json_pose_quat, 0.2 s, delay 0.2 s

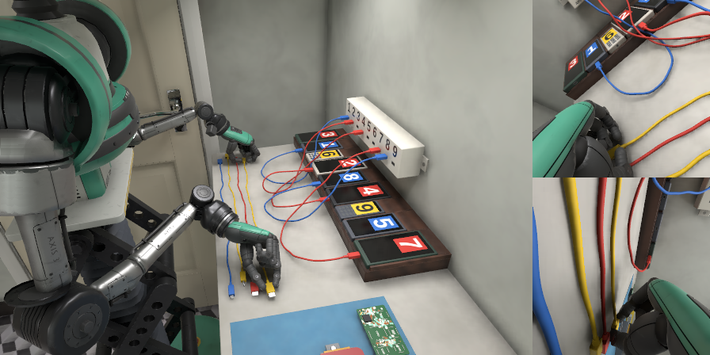R 304 -204 865, -1 -84 -54, 100 -1 1, 3, tips 15 34 124, 15 60 126, 7 45 63, -10 43 56, -22 41 51. L 362 324 849, 1 0 -100, -99 12 -1, 3, tips 17 -35 103, 18 -62 108, 6 -44 74, -10 -41 66, -21 -39 60. Base. Camera 209 -687 1418, 18 83 -52, 97 -25 -6
{"right": {"position": [0.304, -0.204, 0.865], "rotation": [0.340, 0.624, 0.615, -0.340], "gripper": 0.003, "thumb": [0.015, 0.034, 0.124], "index": [0.015, 0.060, 0.126], "middle": [0.007, 0.045, 0.063], "ring": [-0.010, 0.043, 0.056], "little": [-0.022, 0.041, 0.051]}, "left": {"position": [0.362, 0.324, 0.849], "rotation": [0.004, -0.664, 0.748, -0.001], "gripper": 0.003, "thumb": [0.017, -0.035, 0.103], "index": [0.018, -0.062, 0.108], "middle": [0.006, -0.044, 0.074], "ring": [-0.010, -0.041, 0.066], "little": [-0.021, -0.039, 0.060]}, "base": [0.000, 0.000, 0.000]}

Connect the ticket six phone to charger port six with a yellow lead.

{"right": {"position": [0.305, -0.203, 0.865], "rotation": [0.340, 0.624, 0.616, -0.341], "gripper": 0.000, "thumb": [0.017, 0.047, 0.121], "index": [0.018, 0.047, 0.122], "ring": [-0.011, 0.042, 0.056], "little": [-0.021, 0.041, 0.051]}, "left": {"position": [0.361, 0.325, 0.846], "rotation": [0.001, -0.664, 0.748, 0.001], "gripper": 0.000, "thumb": [0.017, -0.036, 0.107], "index": [0.018, -0.057, 0.108], "little": [-0.021, -0.038, 0.060]}}
